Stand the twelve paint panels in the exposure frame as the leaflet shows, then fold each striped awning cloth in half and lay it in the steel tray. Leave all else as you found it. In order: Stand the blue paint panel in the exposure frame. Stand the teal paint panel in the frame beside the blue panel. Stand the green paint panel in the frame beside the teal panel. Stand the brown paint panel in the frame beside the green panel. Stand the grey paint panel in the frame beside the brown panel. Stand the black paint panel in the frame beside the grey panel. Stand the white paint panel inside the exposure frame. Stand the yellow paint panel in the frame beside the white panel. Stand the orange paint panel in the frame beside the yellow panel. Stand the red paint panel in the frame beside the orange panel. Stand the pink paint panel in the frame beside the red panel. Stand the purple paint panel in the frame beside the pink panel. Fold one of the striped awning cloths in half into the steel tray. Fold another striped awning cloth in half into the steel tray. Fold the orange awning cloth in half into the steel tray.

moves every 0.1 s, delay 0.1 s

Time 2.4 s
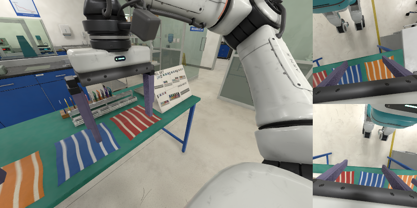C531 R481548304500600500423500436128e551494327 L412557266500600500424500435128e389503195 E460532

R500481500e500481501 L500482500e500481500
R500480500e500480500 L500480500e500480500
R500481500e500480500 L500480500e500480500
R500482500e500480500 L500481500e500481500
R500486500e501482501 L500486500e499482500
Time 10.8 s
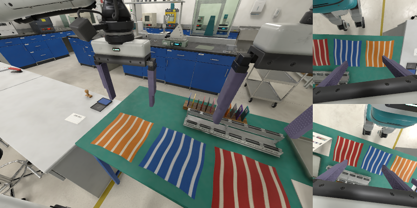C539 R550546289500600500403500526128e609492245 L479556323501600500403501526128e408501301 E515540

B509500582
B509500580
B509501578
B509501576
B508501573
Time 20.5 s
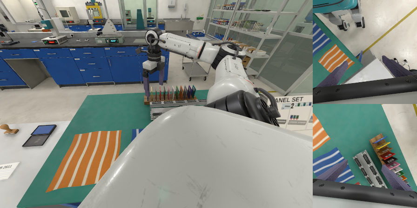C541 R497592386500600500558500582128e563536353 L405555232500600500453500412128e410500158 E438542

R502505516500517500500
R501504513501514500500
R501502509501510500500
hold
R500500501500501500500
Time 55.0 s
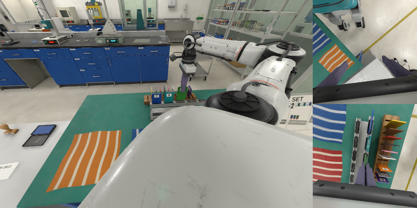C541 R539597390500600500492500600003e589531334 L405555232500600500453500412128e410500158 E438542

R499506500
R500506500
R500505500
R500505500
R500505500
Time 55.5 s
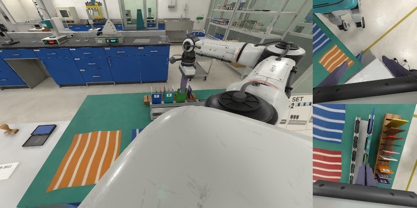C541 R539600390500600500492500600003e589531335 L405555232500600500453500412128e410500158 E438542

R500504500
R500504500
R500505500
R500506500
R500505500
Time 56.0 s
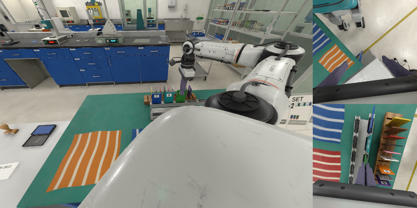C541 R539603390500600500492500600003e589531335 L405555232500600500453500412128e410500158 E438542

R500505500
R500505500
R500506500
R500506500
R500505500
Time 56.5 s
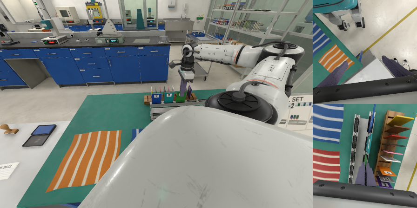C541 R539606390500600500492500600003e589531335 L405555232500600500453500412128e410500158 E438542

R500504500
hold
R500500500
hold
hold
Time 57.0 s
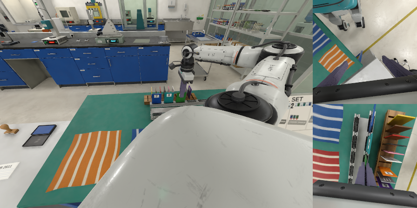C541 R539607390500600500492500600003e589531335 L405555232500600500453500412128e410500158 E438542

hold
hold
hold
R500500500500500500515
hold
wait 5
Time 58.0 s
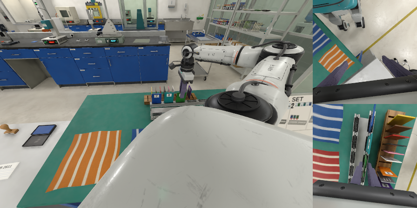C541 R539607390500600500492500600018e589530335 L405555232500600500453500412128e410500158 E438542

R500496500
R500490500
R500482500
R500476500
R500477500
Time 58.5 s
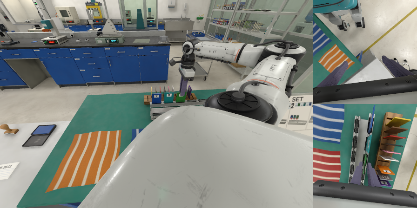C541 R539600390500600500492500600018e589530334 L405555232500600500453500412128e410500158 E438542

R500483500500501500500
R500490500
hold
R500499500
hold
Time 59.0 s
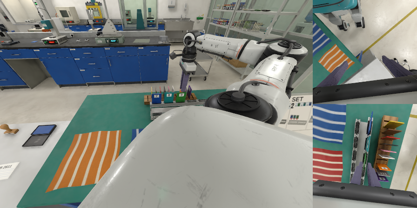C541 R539594390500600500493500600018e589529334 L405555232500600500453500412128e410500158 E438542

hold
R497500501500503500500
R493500504500507500500
R489501507500512500500
R486501509500515500500
R485500509501517500500
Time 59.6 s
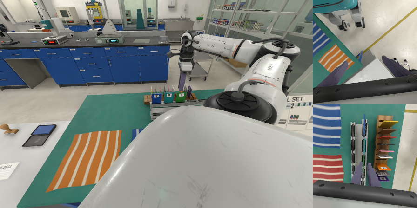C541 R535595392500600500506500600018e587530337 L405555232500600500453500412128e410500158 E438542

R484500510501518500500
R484500510500518500500
R484500510500518500500
R484500510500518500500
R484500509500518500500
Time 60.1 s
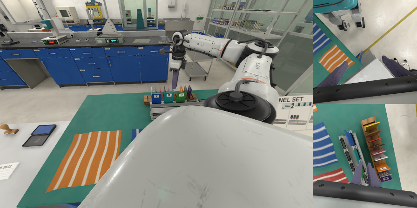C541 R526595398500600500539500592018e579532343 L405555232500600500453500412128e410500158 E438542

R484500509501518501500
R485500510501518500500
R485500510500517500500
R483500510500517500500
R484500510500518500500
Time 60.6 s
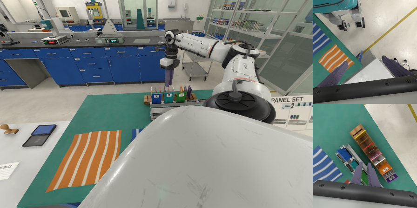C541 R518594403500600500568500573018e571534349 L405555232500600500453500412128e410500158 E438542

R484500509500518500500
R484500509501518500500
R484500510501518500500
R484500510500518500500
R484500510500518500500
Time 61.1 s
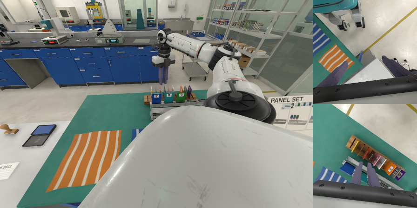C541 R509594408500600500589500545018e561538354 L405555232500600500453500412128e410500158 E438542

R484500510500517500500
R484500510501517500500
R485505509501516500500e485500505
R487513507500514500500
R492519506500510500500
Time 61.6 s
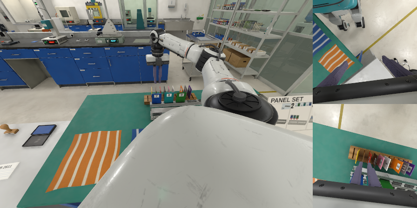C541 R500596413500600500599500515018e550540358 L405555232500600500453500412128e410500158 E438542

R497523503
R499522500
R500519500
R500518500
R500519500
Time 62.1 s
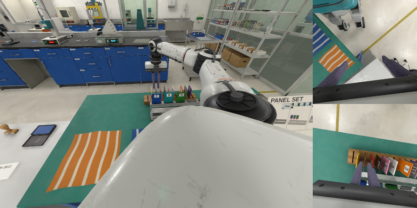C541 R499607414501600500600499509018e548542358 L405555232500600500453500412128e410500158 E438542

R500519500
R500519500
R500513500
R500505500
R500501500
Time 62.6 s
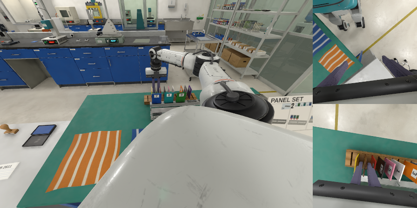C541 R499616414500600500600500509018e548544358 L405555232500600500453500412128e410500158 E438542

hold
R500500500500500500482
hold
hold
hold
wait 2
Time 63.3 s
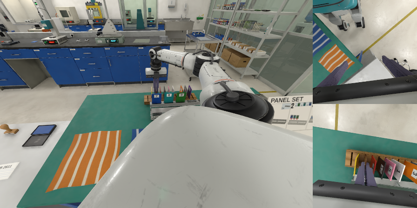C541 R499616414500600500600500509003e548544358 L405555232500600500453500412128e410500158 E438542

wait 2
R501488500
R501475500
R500465500
R500459500500501500500
R499455500
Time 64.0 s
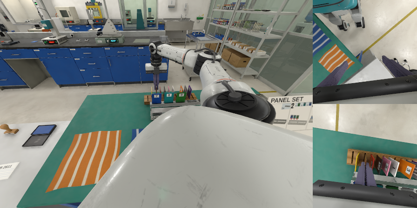C541 R499607414500600500600500509003e548542358 L405555232500600500453500412128e410500158 E438542

R499454500
R500455499500500500500
R502458499500499500500
R507468497500494500500
R514480494500489500500
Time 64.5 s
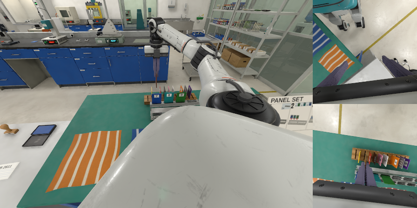C541 R499582414500600500600500509003e545537359 L405555232500600500453500412128e410500158 E438542

R520491493500486500500
R523497492500483500500
R524500491499482500500
R524500490499482500500
R523500490500482500500
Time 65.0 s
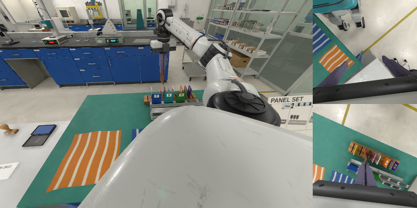C541 R510577410500600500593500536003e555536356 L405555232500600500453500412128e410500158 E438542

R523500491500482500500
R524500491499482500500
R523500491499482500500
R523500491500482500500
R524500491500482500500
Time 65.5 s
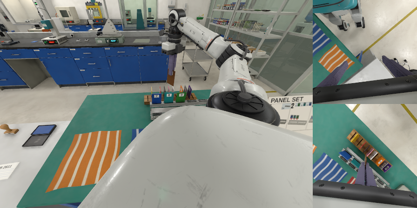C541 R523577405500600500576500565003e568535351 L405555232500600500453500412128e410500158 E438542

R524499491500483500500
R524499491500483500500e519501488
R523500491499482500500
R523500491499482500500
R524500490500482499500e518492484
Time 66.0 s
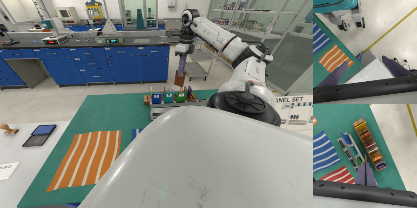C541 R536577400499600500549500587003e579535344 L405555232500600500453500412128e410500158 E438542

R524500491500482499500e518489483
R523499491500482500500e516489484
R523500491500482501500e516489483
R524500491500483500500e515488482
R523501491500483500500e513485482
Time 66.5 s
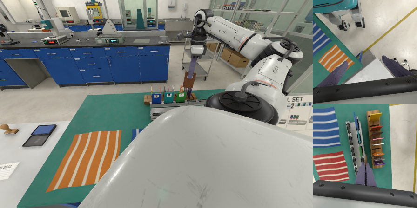C541 R549577395500600500517500599003e589530335 L405555232500600500453500412128e410500158 E438542

R520509492500485500500e512487482
R515518494500488500500
R509530497500493500500
R503538500
R500534500
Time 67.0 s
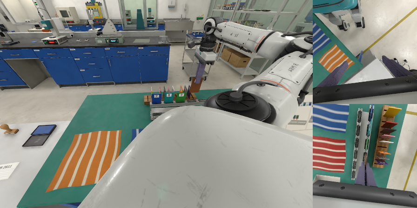C541 R558585392500600500492500600003e595525326 L405555232500600500453500412128e410500158 E438542

R499525500
R500513500
hold
hold
hold
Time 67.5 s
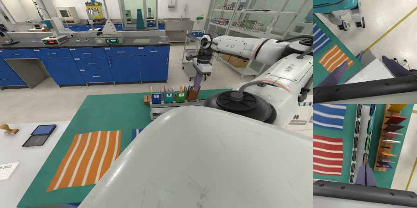C541 R558597392500600500492500600003e595526326 L405555232500600500453500412128e410500158 E438542

hold
R500500500
R499502500
R499504500
R499505500
R500506500500500499500
R500506500
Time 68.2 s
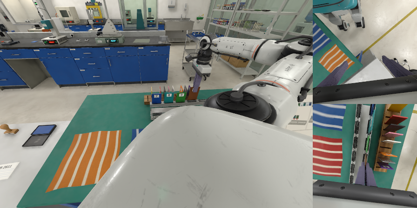C541 R558598392500600500492500600003e595526326 L405555232500600500453500412128e410500158 E438542

R500505500
R500505500
R500505500
R500505500
R500506500
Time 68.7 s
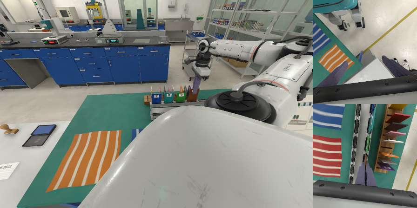C541 R558602392500600500492500600003e595526327 L405555232500600500453500412128e410500158 E438542

R500506500
R500505500
R501505500
R500505500
R500505500e501506500
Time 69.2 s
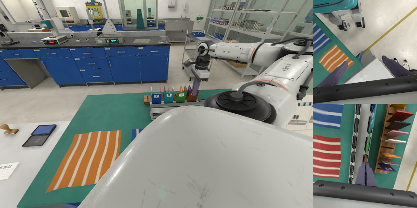C541 R558605392500600500492500600003e595527327 L405555232500600500453500412128e410500158 E438542

R500505500e501506500
R500506500e500500500
R500505500e499499501
hold
R500500500
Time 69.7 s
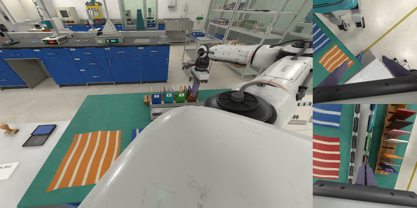C541 R558607392500600500492500600003e595528327 L405555232500600500453501411128e410500158 E438542

hold
hold
hold
hold
hold
R500500500500500500515
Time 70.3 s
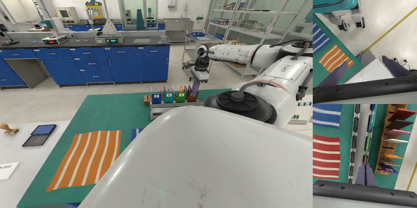C541 R558607392500600500492500600003e595528327 L405555232500600500453500412128e410500158 E438542

hold
hold
hold
hold
hold
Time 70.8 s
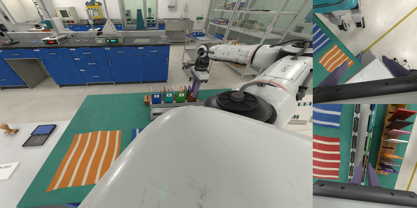C541 R558607392500600500492500600018e595528327 L405555232500600500453500412128e410500158 E438542

R500496500
R500490500
R500483499
R500477499
R500477500
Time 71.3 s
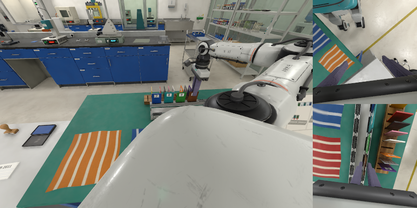C541 R558602392500600500492500600018e595527327 L405555232500600500453500412128e410500158 E438542

R500482500499499500500
R500489500
hold
R500499500
hold
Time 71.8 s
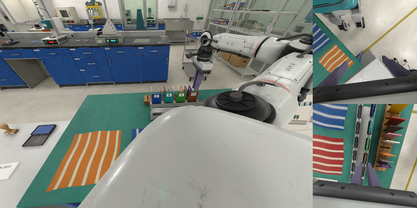C541 R558594392500600499491501600018e595525326 L405555232500600500453500412128e410500158 E438542

hold
hold
R499500503500505500500
R499500506500510500500
R498500509500514500500
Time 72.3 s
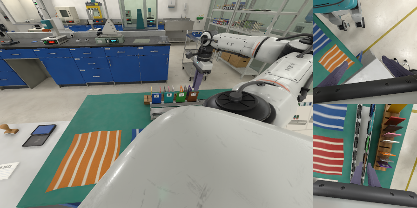C541 R558594392500600499494501600018e594525327 L405555232500600500453500412128e410500158 E438542

R498500510500517500500
R498500511501518500500e495504508
R498500511501518500500
R498501511500518500500
R498501511500518500500
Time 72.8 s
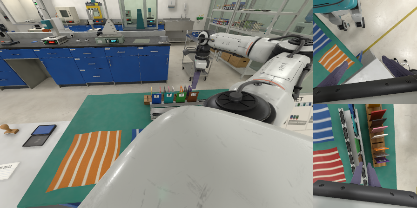C541 R557595397500600500525500597018e591527331 L405555232500600500453500412128e410500158 E438542

R497500510500518500500
R498499510501518500500
R498500511501518500500
R499500511500518500500
R498500511500517500500
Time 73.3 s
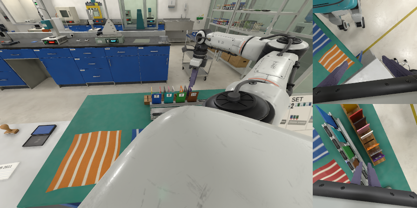C541 R556595403500600500557500582018e588527335 L405555232500600500453500412128e410500158 E438542

R498500511500518500500
R498500510501518500500e493507509
R498500510501518499500e494506506
R497500511500518500500
R498500511500518500500
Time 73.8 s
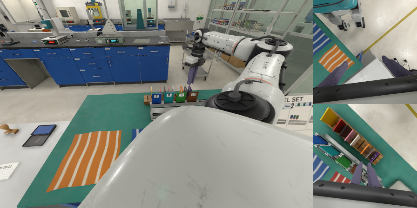C541 R554594409500600500582500558018e583529340 L405555232500600500453500412128e410500158 E438542

R498500511500518500500
R498500511500518500500
R498500511501518500500
R498502510501517499500
R498508509500515499500
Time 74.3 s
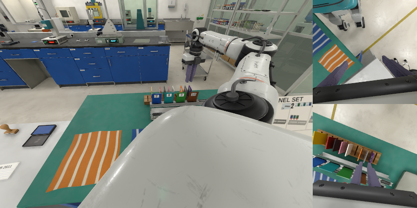C541 R553595416500600500597500523018e577531345 L405555232500600500453500412128e410500158 E438542

R498515508500513500500
R500521505501508500500
R500523502
R500521500
R500519500
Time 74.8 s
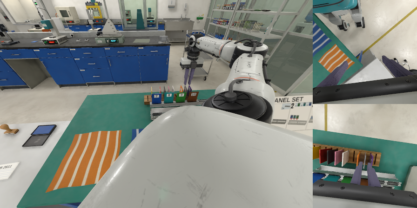C541 R553603418501600500600499507018e575532347 L405555232500600500453500412128e410500158 E438542

R500518500
R500519500
R500519500
R500517500
R500510500
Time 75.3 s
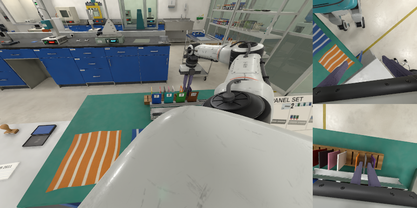C541 R553614418500600501600499507018e574533347 L405555232500600500453500412128e410500158 E438542

hold
hold
R500499500500500500482
hold
hold
hold
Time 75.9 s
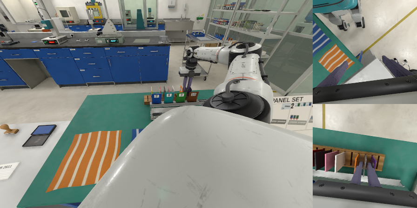C541 R553616418501600501600499508008e574533348 L405555232500600500453500412128e410500158 E438542

hold
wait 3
R500489500
R500476500
R500465500
R500458500499500501500
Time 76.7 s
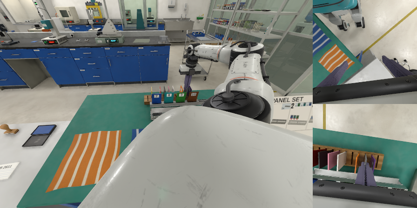C541 R553611418501600501600499508003e574532347 L405555232500600500453500412128e410500158 E438542

R500455500
R500455500e497502502
R500456499e495506504
R500459499500498500500e491504507
R503469497499494500500e493500504
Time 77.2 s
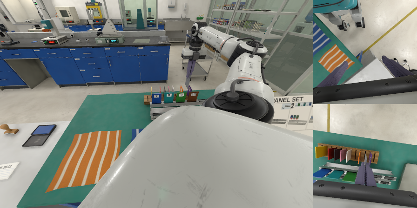C541 R553585418499600500600501508003e573533348 L405555232500600500453500412128e410500158 E438542

R506481493499489499500
R508491491500485499500
R509497490500483500500
R510500490500482501500
R510500490500482501500
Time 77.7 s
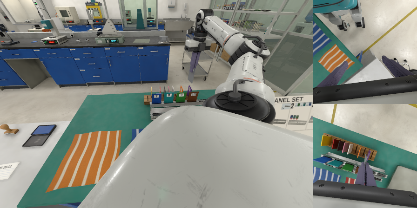C541 R556577415500600500596500529003e576531346 L405555232500600500453500412128e410500158 E438542

R510500490500482500500
R509500490500482500500
R509499490500482500500
R510499490499482500500
R510500490499482500500
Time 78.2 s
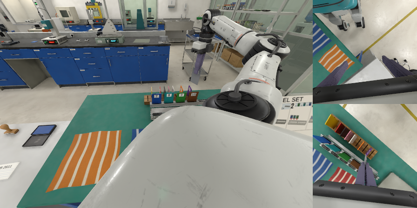C541 R561577409500600500580500560003e583529340 L405555232500600500453500412128e410500158 E438542

R510500490500483500500
R510500490500483500500
R509500489500482500500
R510500490500482500500
R510499490500482500500
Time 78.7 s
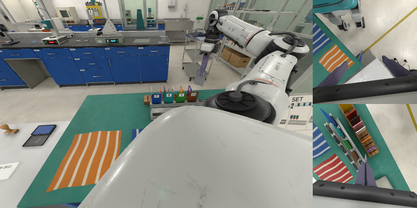C541 R567577404500600500555500584003e589527334 L405555232500600500453500412128e410500158 E438542

R509499490499482500500e508492487
R510500490499483500500e507487487
R510500490500483500500
R510499490500482500500
R509499490500482500500
